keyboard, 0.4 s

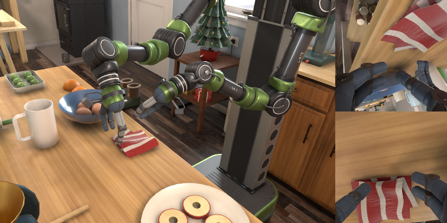R -133 484 707, 2 100 -2, -56 3 83, 60, tips 0 -39 145, 12 38 147, -12 38 147. L -64 468 801, -72 69 0, -36 -37 -86, 13, tips 0 15 145, 12 -14 146, -12 -15 147. Camera 532, 3 50 87, 100 -6 0

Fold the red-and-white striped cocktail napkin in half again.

R> a1 f20 s6 k2 j3
